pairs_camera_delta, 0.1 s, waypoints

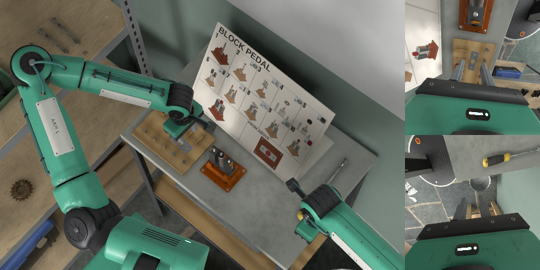R 275 237 1684, 5 40 91, 65 -71 27, 29. L -43 -3 1911, 8 41 91, -68 69 -25, 39. Base. Camera 1857, -7 -40 -91

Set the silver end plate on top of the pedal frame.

R: position x=+1 y=+0 z=+0 | L: position x=-39 y=-8 z=+57 rotation rx=+0.7 ry=+0.6 rz=+2.2 | base forward=+0 left=+0 turn_left=+0.0
